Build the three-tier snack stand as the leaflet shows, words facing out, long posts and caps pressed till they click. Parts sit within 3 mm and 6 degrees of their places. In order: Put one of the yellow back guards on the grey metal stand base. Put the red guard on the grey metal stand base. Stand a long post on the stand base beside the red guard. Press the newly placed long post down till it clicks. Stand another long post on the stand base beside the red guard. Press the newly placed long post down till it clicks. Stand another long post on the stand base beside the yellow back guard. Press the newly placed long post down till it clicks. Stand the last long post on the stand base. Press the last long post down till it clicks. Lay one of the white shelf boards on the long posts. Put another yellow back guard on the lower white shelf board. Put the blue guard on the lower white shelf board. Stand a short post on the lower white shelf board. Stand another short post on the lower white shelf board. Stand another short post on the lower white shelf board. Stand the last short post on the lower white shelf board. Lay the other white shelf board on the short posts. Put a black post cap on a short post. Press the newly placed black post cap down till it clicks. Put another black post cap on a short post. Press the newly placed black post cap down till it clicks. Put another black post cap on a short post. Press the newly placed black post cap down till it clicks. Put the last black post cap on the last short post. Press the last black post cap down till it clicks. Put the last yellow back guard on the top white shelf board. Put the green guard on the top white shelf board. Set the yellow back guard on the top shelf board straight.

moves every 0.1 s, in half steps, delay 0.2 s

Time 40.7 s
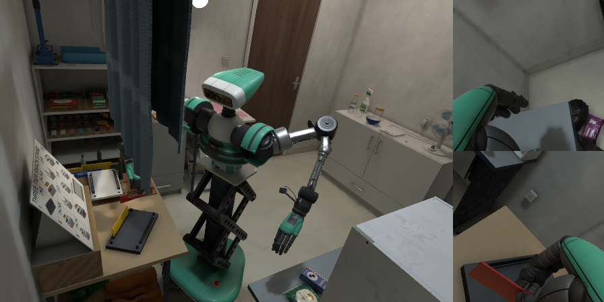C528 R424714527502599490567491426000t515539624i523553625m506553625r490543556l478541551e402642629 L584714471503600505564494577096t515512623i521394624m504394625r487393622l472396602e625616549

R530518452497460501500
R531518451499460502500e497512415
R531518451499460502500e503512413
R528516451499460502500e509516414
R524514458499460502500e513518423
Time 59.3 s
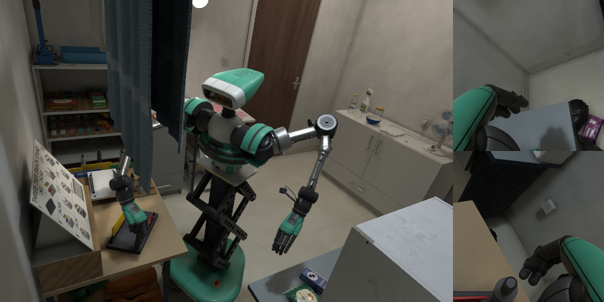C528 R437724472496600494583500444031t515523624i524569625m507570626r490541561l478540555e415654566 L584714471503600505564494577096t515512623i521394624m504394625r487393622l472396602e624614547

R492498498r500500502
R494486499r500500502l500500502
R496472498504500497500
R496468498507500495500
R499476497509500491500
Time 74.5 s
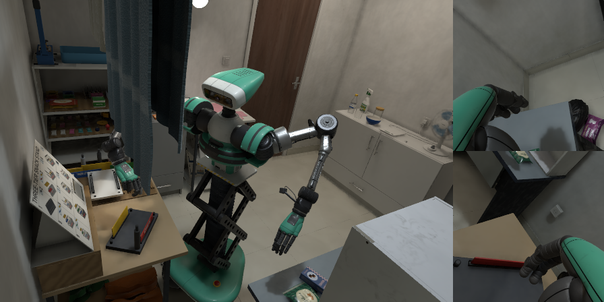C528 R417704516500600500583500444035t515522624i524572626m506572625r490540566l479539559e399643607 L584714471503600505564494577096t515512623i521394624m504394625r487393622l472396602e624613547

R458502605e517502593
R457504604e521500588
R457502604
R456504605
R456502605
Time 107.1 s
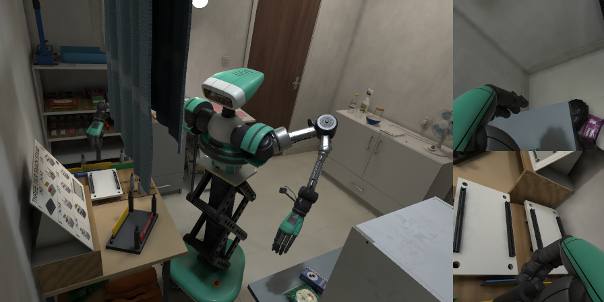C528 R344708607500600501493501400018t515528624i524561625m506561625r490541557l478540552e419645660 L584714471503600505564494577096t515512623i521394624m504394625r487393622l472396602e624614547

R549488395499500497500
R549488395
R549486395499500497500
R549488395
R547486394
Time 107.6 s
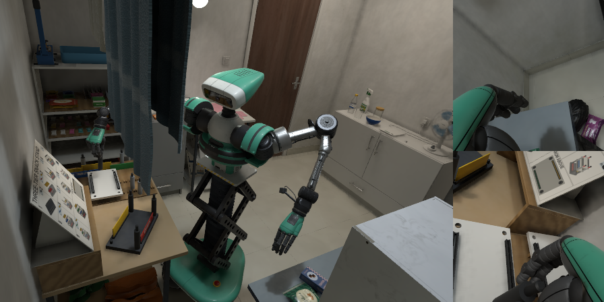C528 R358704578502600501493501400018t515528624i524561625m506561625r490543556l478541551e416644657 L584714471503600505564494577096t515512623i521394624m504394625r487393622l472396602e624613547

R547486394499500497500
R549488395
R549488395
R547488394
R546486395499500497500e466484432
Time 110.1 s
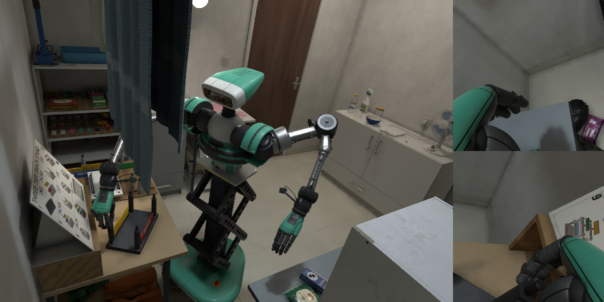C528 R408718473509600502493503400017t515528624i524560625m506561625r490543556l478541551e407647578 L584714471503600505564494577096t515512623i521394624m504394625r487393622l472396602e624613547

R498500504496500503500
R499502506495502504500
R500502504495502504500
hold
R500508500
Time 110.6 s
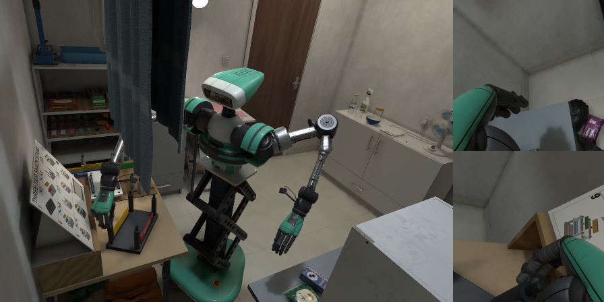C528 R407718474507600500492501400017t515528624i524561625m506561625r490543556l478541551e406647580 L584714471503600505564494577096t515512623i521394624m504394625r487393622l472396602e624613547

R500516500
R499524502
R499524502
R500516500
hold
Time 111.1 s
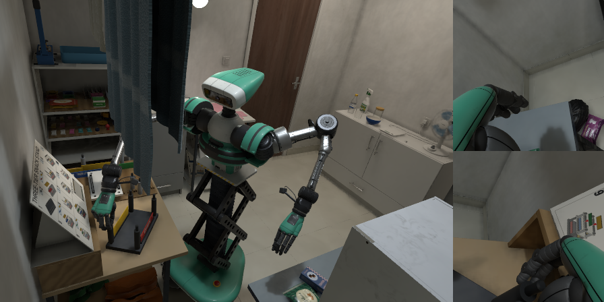C528 R407722474506600499492500400017t515528624i524561625m506561625r490543556l478541551e406649580 L584714471503600505564494577096t515512623i521394624m504394625r487393622l472396602e624613547

hold
R502500501
Rt501505499i499497499m500497499
Rt500502500i500499500m500499500
Rt500499500i500501500m500501500
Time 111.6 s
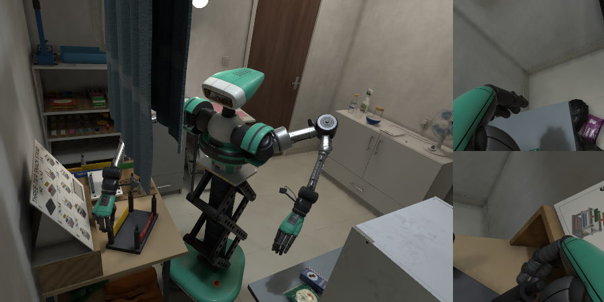C528 R408723474506600499492500400017t515528624i524561625m506561625r490543556l478541551e406649580 L584714471503600505564494577096t515512623i521394624m504394625r487393622l472396602e624613547

Rt500499500i500501500m500502500
Rt500498500i500502500m500502500
Rt500498500i500503500m500503500
Rt500496500i500506500m500506500r500499501l500499501
Rt500498500i500506500m500506500r500500503l500499504
Rr500498506l500499503
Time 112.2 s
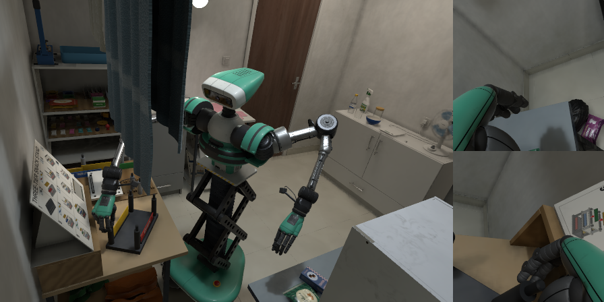C528 R408723474506600499492500400023t515526624i524563625m506564625r490543556l478541551e406649580 L584714471503600505564494577096t515512623i521394624m504394625r487393622l472396602e624613547

Rr500499503l501499506
Rr500497504l501499504
R499500502r500498504l501499504
R500498504
R501484503
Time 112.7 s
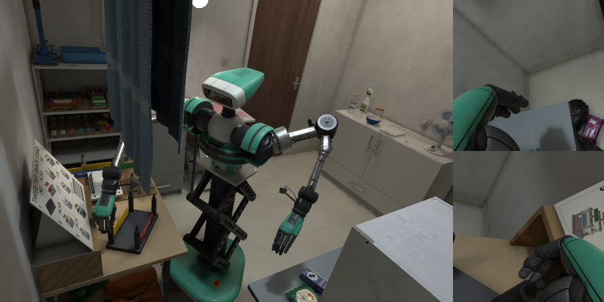C528 R408723474506600499492500400031t515524624i524569625m506570625r490541562l478539558e406649580 L584714471503600505564494577096t515512623i521394624m504394625r487393622l472396602e624613547

R502470501501500503500r500501501
R502468501502500505500
R504476502504498509500
R502486501503500508500
hold
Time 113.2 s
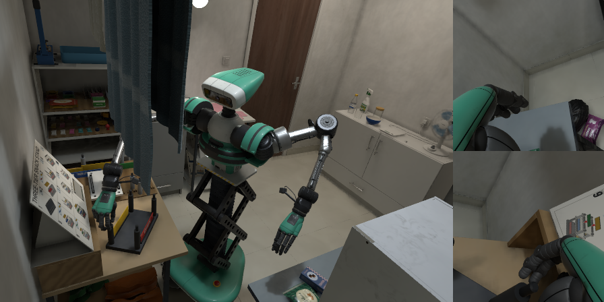C528 R408719475504600500492500400031t515524624i524569625m506570625r491540565l479539560e406646581 L584714471503600505564494577096t515512623i521394624m504394625r487393622l472396602e624613547

R500498500
Rt500502500i499498500m500497500
Rt500508500i499493500m500491500
Rt500507500m500495500
Rt501511498i499495499m500495498l500500499
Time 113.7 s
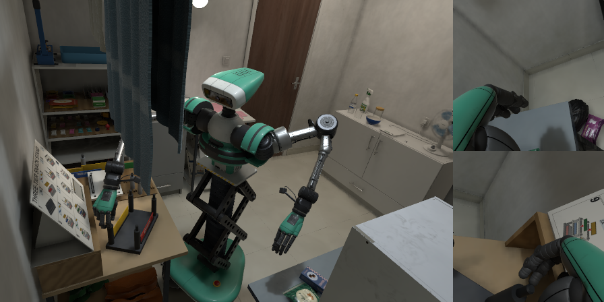C528 R408717475501600501492501400028t515525624i524568625m506568626r491540565l479539560e406645580 L584714471503600505564494577096t515512623i521394624m504394625r487393622l472396602e624613547

Rt500500501i500499500m500497500l500501500
Rt500502501i501497501m500496501
Rt500501501m500497501
Rt500504499i500499500m500498499
R500502500t502519494i498491497m500491496r500500499l500500498
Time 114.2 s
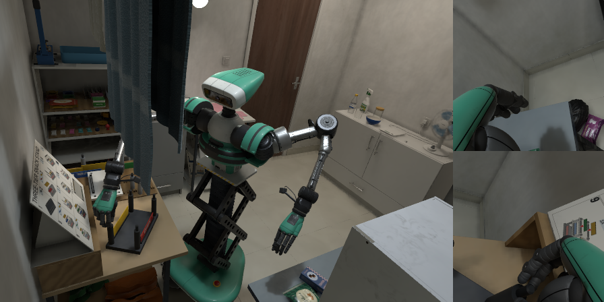C528 R408717475501600501492501400014t515532625i524562625m506560626r491540565l479539559e406645580 L584714471503600505564494577096t515512623i521394624m504394625r487393622l472396602e624613547

R500510500t500501500i500498500m501500500r500500501l500499500
R500520500i500501500e502504496
R501530503t499502499i500499499m500499499r499500500l501500500e502510496
R500536504t500507498m499497499r500500497l501500497e503512495
R499534506t501506498m500499500r500500497
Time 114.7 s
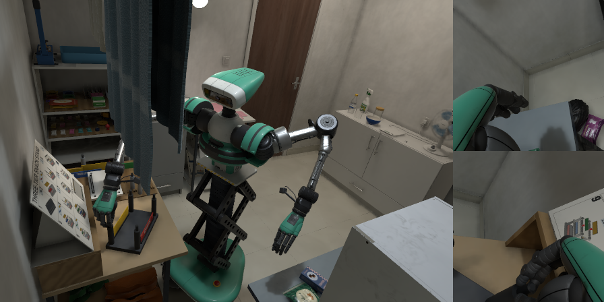C528 R408718475501600500492500400007t516536624i524558625m507558625r491540566l479539559e406645580 L584714471503600505564494577096t515512623i521394624m504394625r487393622l472396602e624613547

R499532506t501508497i500498500m500498499r500500497
Rt501510497i499497500m500497499r500500497l501500497
Rt501511497i499496500r500500497
R500530504t502514495i499495499m500496498r500500497
R499516506t502513496i500496499m500497499r500500497l500501498
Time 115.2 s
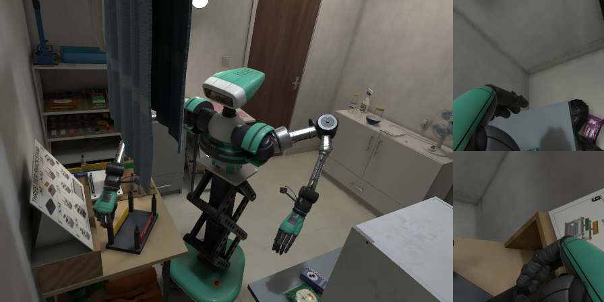C528 R408719474501600498492498400005t515536624i523557624m506555624r490540561l479539555e406645580 L584714471503600504564495577096t515512623i521394624m504394625r487393622l472396602e624613547

R499498506t501511496i500497499m500498499
R500480504t501509497i500498499r500501498l500501498
R500464500t500505498m500498499
R501450498t500501500i500499500m500498500r500500501l500500501
R503448499t500499500i499500500m500500499
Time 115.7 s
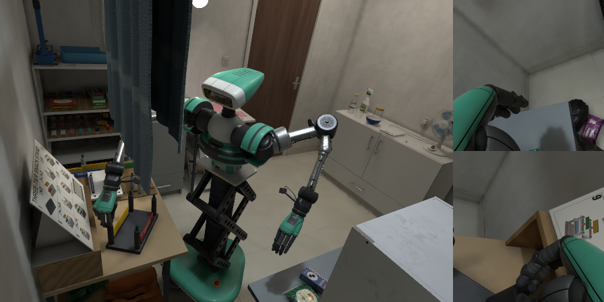C528 R408718475501600501492501400004t515538623i524557624m507557624r491540558l479540552e406645580 L584714470503600505564494577096t515512623i521394624m504394625r487393622l472396602e624613547

R503452499t500498500i500501500m500501500e499476502
R500462500t500492501i500507501m500508501r500500502l500500502e499478506
R498464499t500491501i500508501m500510502l500500503e499482506
R499468502m500508501r500500502l500500503e499484506
R500478500i500503500r499500502l500500503
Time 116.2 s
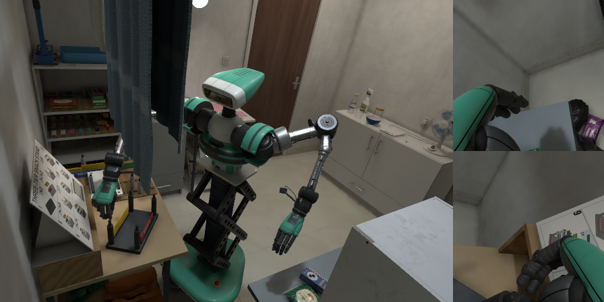C528 R408706475501600500492500400010t515534624i524560625m507558624r491540560l479540554e405639582 L584714471503600505564494577096t515512623i521394624m504394625r487393622l472396602e624613547

hold
Rr500500502l500500502
Rr500500502
Rr500500502
Rr500500502l500499501
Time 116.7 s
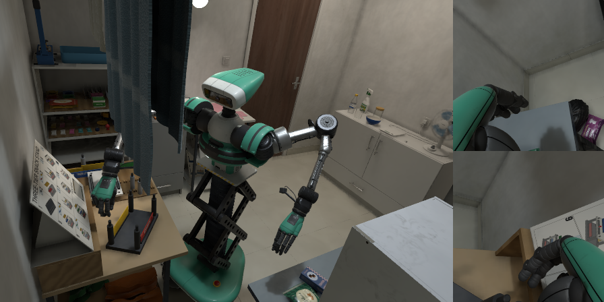C528 R408702475501600501492501400023t515528624i523566625m507566625r490540563l478540558e405637582 L584714471503600505564494577096t515512623i521394624m504394625r487393622l472396602e624613547

Rr500500502 B499501499
B495505495
B489511488
Rl501500500 B484517482
B479522476
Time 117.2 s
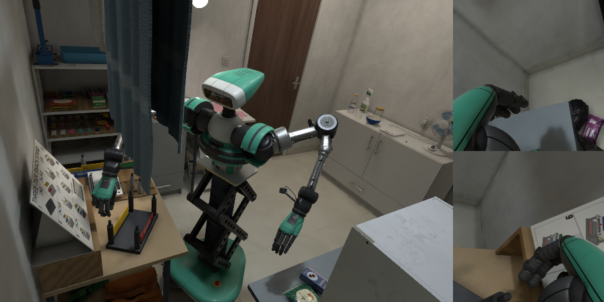C528 R408702476501600501491501400023t515528624i523566625m507566625r490540566l478539559e406637583 L584714470504600505565494576096t515512623i521394624m504394625r487393622l472396602e625613547

R506496501 B474527472
B471531467
B469534464
B467536462
B466537462
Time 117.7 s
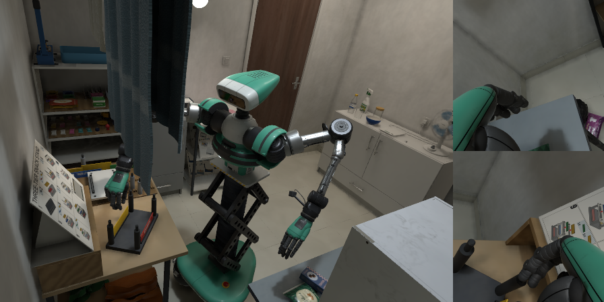C528 R417702488501600501482501402023t515528624i523566625m507566625r490540566l479539559e423637593 L591714465504600504572494569096t515512623i521394624m504394625r487393622l472396602e638613538

B466537462
B467535463
B469532466
B473529470
B477525474
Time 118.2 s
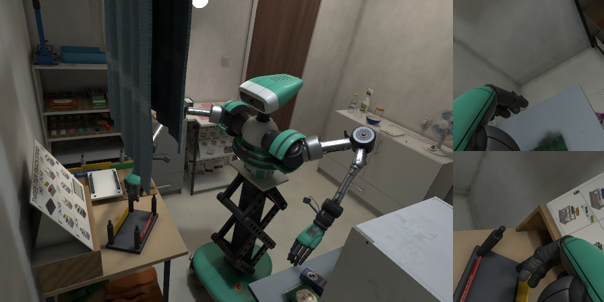C528 R431702503501600501469501405023t515528624i523566625m507566625r490540566l479539559e451637607 L601714457504600504580494559096t515512623i521394624m504394625r487393622l472396602e656613523

B482519479
B487513485
B493508492
hold
hold
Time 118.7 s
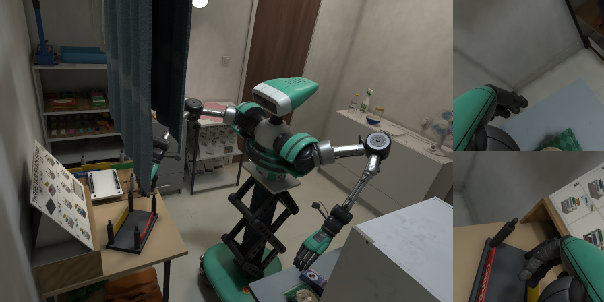C528 R440702510501600501462501408023t515528624i523566625m507566625r490540566l479539559e469637613 L606714451504600503585494553096t515512623i521394624m504394625r487393622l472396602e667613512

hold
hold
hold
R482502525495506504500t500497500i500503500m500503500
R459510551491514509500t500494500i500505500m500506500
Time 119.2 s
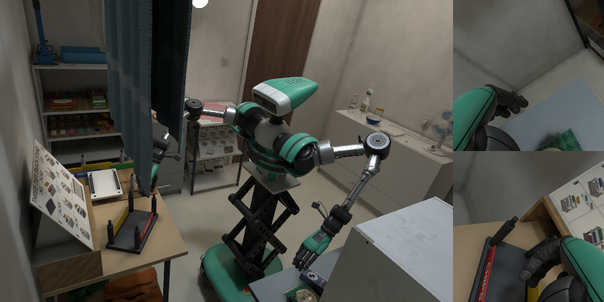C528 R439702510501600501461501408023t515528624i523566625m507566625r490540566l479539559e470637613 L605714451505600503585494553096t515512623i521394624m504394625r487393622l472396602e667613512

R437516576486520513500t500495500
R430516585484524514500e505504577
R427518591483524516500
R428516589483524516500
R431518588484524517500
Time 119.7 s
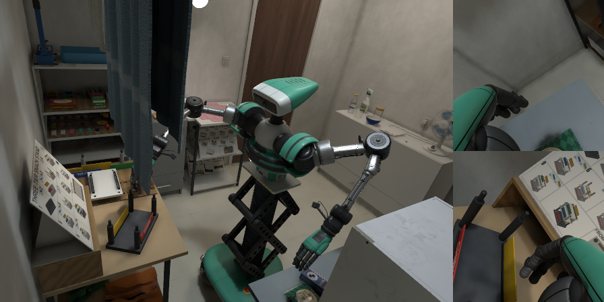C528 R426705525491599491448488415034t515522624i523571625m507572625r490540566l479539559e470638626 L605714451505600503585494553096t515512623i521394624m504394625r487393622l472396602e667613512

R428518589484526517500
R427520591484526517500
R426520590484524517500
R426518588484524517500
R430518585483524516500
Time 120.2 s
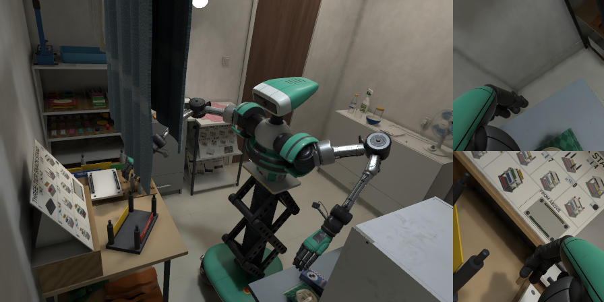C528 R406709547474595481435468432034t515522624i523571625m507572625r490540566l479539559e474645643 L605714451505600503585494553096t515512623i521394624m504394625r487393622l472396602e668613512

R440516575484524517500
R451514562484524517500e518542521
R459514548484524517500
R462518546485522515500
R458536550490514511500
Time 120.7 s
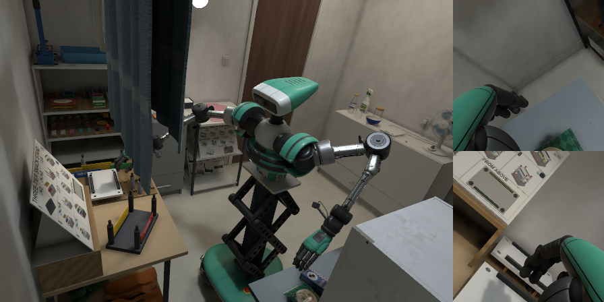C528 R389713567455586474427448455034t515522624i523571625m507572625r490540566l479539559e480658653 L605714451505600503585494553096t515512623i521394624m504394625r487393622l472396602e667613512

R452554552
R464568538
R483568518
R497544505
hold
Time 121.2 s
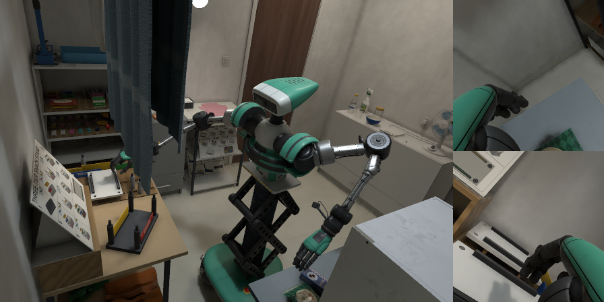C528 R379727577450582473427443462034t515522624i523571625m507572625r490540566l479539559e482670649 L605714451505600503585494553096t515512623i521394624m504394625r487393622l472396602e667613512

R500498500
hold
R500504500
R498522499500502500500
R497544501t500504500i500498500m500497500
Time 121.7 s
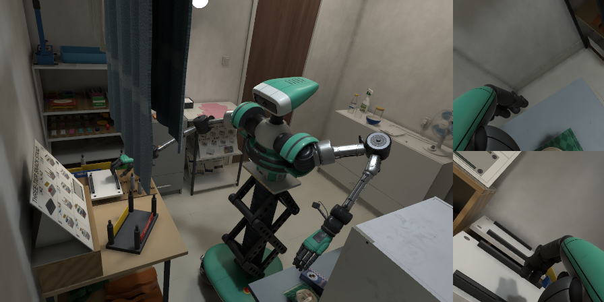C528 R379729577450582473427443462034t515522624i523571625m507572625r490540566l479539559e483673648 L605714451505600503585494553096t515512623i521394624m504394625r487393622l472396602e667613512

R498552499t500506500i500496500m500495500
R499546502i500496500m500495500e511538474
R502528501t500502500i500496500m500495500
Rt500499500i500496500m500495500
Rt500501500i501500500m500499500
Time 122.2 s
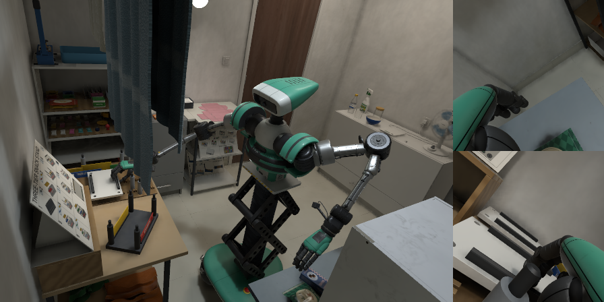C528 R379739578450582474427443463025t515527625i523567625m507567625r490540566l479539559e485680644 L605714451505600503585494553096t515512623i521394624m504394625r487393622l472396602e667613512

R500500500t501513497i500495499m499495498r500500499l500500499
Rt503525492i499490497m499490495r500500497l500500497
Rt503531488i498486495m499485493
Rt503529488r500500497l501500497
Rt503528489i498485495m499484493r500500497
Rr500500497l501501498
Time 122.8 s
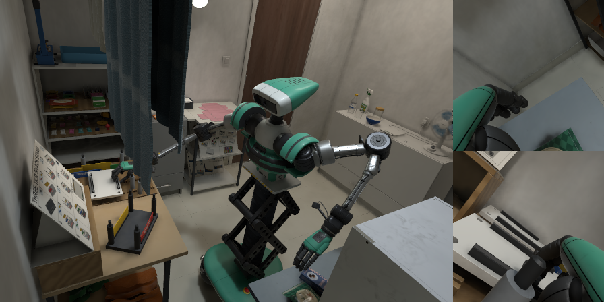C528 R379740578449582474427443463019t515531624i524565625m506565625r490540563l479539557e486682643 L605714451505600503585494553096t515512623i521394624m504394625r487393622l472396602e667613512

Rr500500497l500501498
hold
R500496500r500501497l500500498
R500484500
R500470500
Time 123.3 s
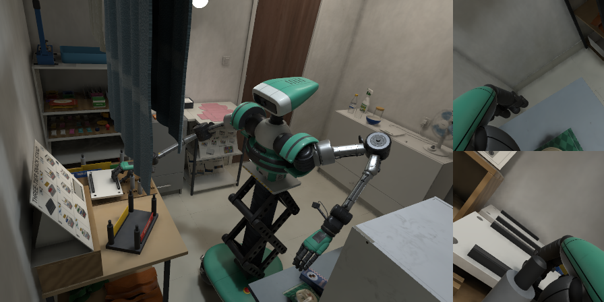C528 R379740578450582474427443463019t515531624i524564625m506565625r490540559l479540553e486681643 L605714451505600503585494553096t515512623i521394624m504394625r487393622l472396602e667613512

R500458500r499501499l500501499
R502458501
R502470501
Rr500501499l500501499
hold
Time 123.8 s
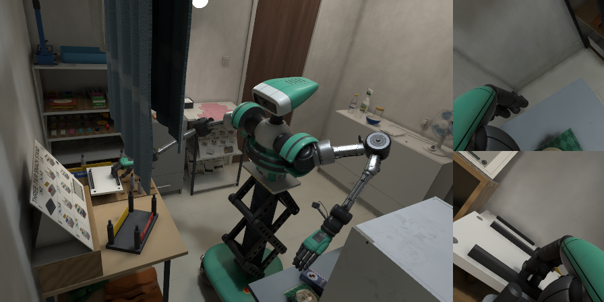C528 R379733578450582474427443463018t515531624i524564625m505564625r490541557l478541552e483674647 L605714451505600503585494553096t515512623i521394624m504394625r487393622l472396602e667613512

hold
R501478498
R503458499
R509434500
R520426501499502502500
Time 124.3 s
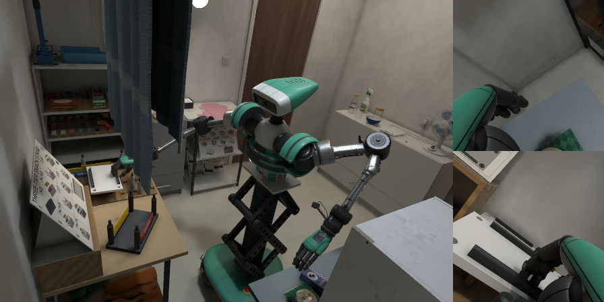C528 R379729578450582474427443462018t515531624i524564625m505564625r490542556l478542551e483671649 L605714451505600503585494553096t515512623i521394624m504394625r487393622l472396602e667613512

R528426499499510502500
R538436497500520500500
R546446490501526498500
R552454482501528498500e501478512
R559462461501528498500e491490491
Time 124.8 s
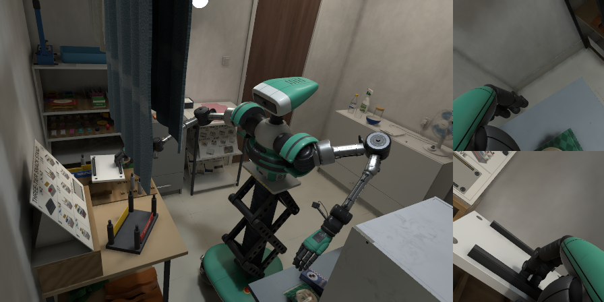C528 R385714578448583479423444469018t514531624i524564625m505564625r490542556l478542551e483662656 L605714451505600503585494553096t515512623i521394624m504394625r487393622l472396602e667613512

R564468439501524498500e484504471
R569474417501520498500e476516451
R567478407500518500500e474524434
R565482399500516500500e472528420
R563486398500514500500e475528410
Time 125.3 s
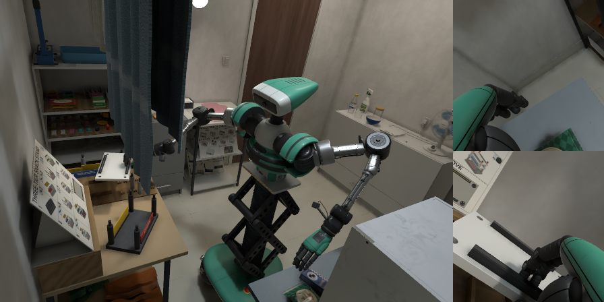C528 R401706565447584492417446486018t514531624i524564625m505564625r490542556l478542551e480660653 L605714451505600503585494553096t515512623i521394624m504394625r487393622l472396602e667613512

R561490397502512501500e479528403
R559490398501512503500e485524395
R558492395499512502500e492522392
R557492397500510500500e500518389
R559494398500510500500e508516387
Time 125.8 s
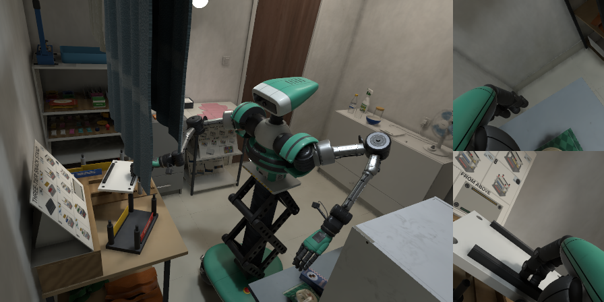C528 R418703537447585499415447497018t514531624i524564625m505564625r490542556l478542551e475668624 L605714451505600503585494553096t515512623i521394624m504394625r487393622l472396602e667613512

R556492398500510500500e516508384
R558494399502510501500e526506382
R555492400501510503500e535500383
R554494406499510502500e543498389
R548498417499510502500e546494400
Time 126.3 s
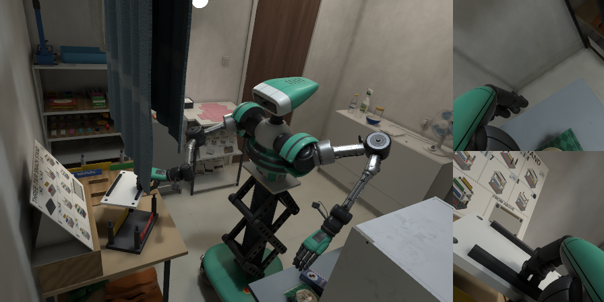C528 R432702514448585504415448503018t514531624i524564625m505564625r490542556l478542551e478670601 L605714451505600503585494553096t515512623i521394624m504394625r487393622l472396602e667613512

R537510438
R525524457
R511532479
R504532493t505529489i497485495m500485494r500501500
R501518503
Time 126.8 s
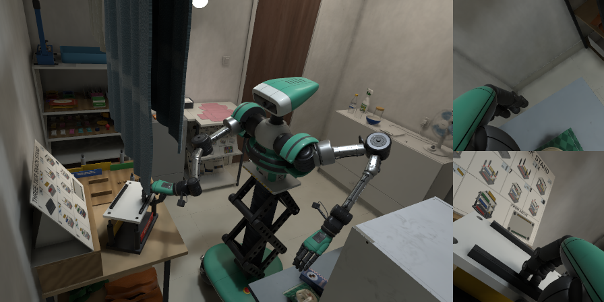C528 R441707497448585507415448508018t514530624i524564625m505564625r490542556l478542551e490671578 L605714451505600503585494553096t515512623i521394624m504394625r487393622l472396602e667613512

R502504501
hold
hold
R500500500505500498500
R499502502509500496500
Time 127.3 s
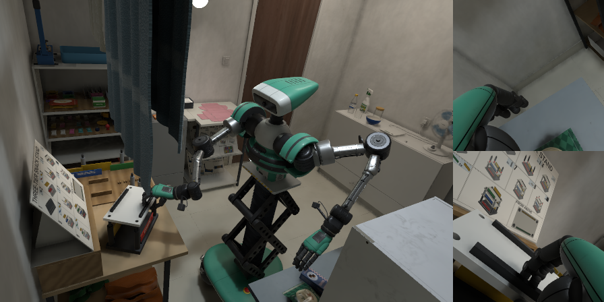C528 R441709497448585507415448508018t516530624i523564625m506564625r490543556l478542551e490672578 L605714451505600503585494553096t515512623i521394624m504394625r487393622l472396602e667613512

R500500500
hold
hold
Rt503528488m500486493
hold
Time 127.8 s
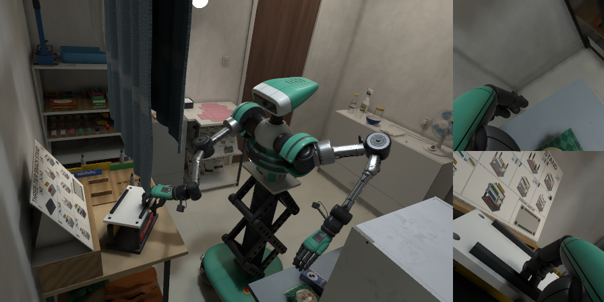C528 R441710497450586510414449506018t516530624i523564625m506564625r490543556l478542551e491672577 L605714451505600503585494553096t515512623i521394624m504394625r487393622l472396602e667613512

hold
hold
R501498503
hold
hold
hold
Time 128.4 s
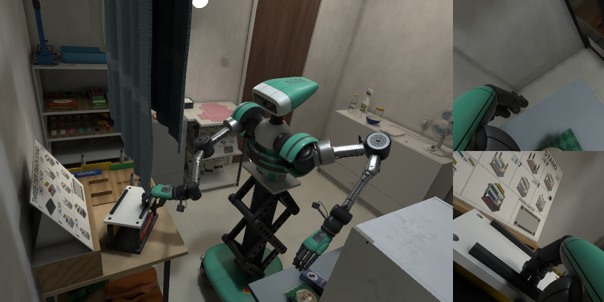C528 R441710497450586510414449506018t515531624i523564625m507564625r490543556l478542551e490672577 L605714451505600503585494553096t515512623i521394624m504394625r487393622l472396602e667613512

R501496498501502503500
R501496498501504503500
R501500498
R502506501e500494496
R502510501t502528489e497490496
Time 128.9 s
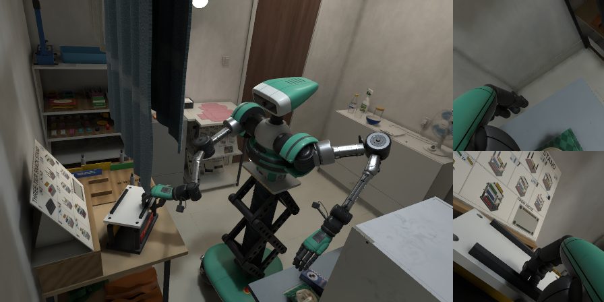C528 R441710497450586511414449507018t515531624i523564625m507564625r490543556l478542551e491671576 L605714451505600503585494553096t515512623i521394624m504394625r487393622l472396602e667613512

R499508502e497492496
Re499498497
hold
hold
hold
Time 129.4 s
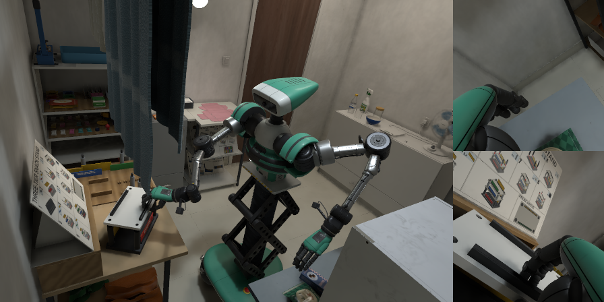C528 R441712497450586511414449507018t515531624i523563625m507564625r490543556l478542551e491670575 L605714451505600503585494553096t515512623i521394624m504394625r487393622l472396602e667613512

R502506501499500502500
R502512501
R502518501498500504500
R501516498496500503500
R502516501
R502514501
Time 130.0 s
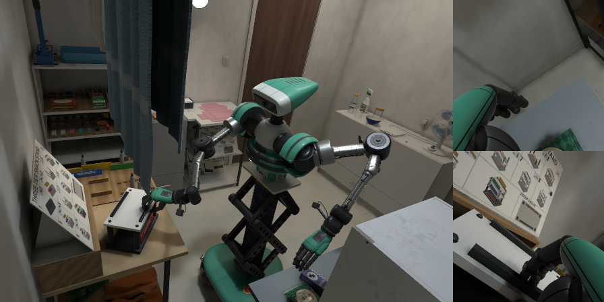C528 R441716497449585510415448508018t515531624i523563625m507564625r490543556l478542551e492672575 L605714451505600503585494553096t515512623i521394624m504394625r487393622l472396602e667613512

R502508501499500502500
hold
R500498500
hold
R500500500500502500500t502521493i498489496m499489495
Rt501507498i499496499m500496498
